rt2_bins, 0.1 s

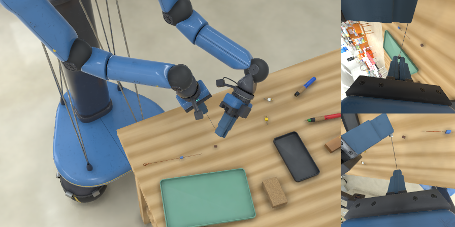R 463 191 110, 10 36 -93, -8 -93 -36, 0. L 568 190 113, 29 -72 -63, 14 68 -72, 7. Camera 1120 -349 1488, -43 27 -86, 53 85 0

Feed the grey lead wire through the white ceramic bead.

0 129 127 128 128 128 128 254 128 128 128 128 128 128 255
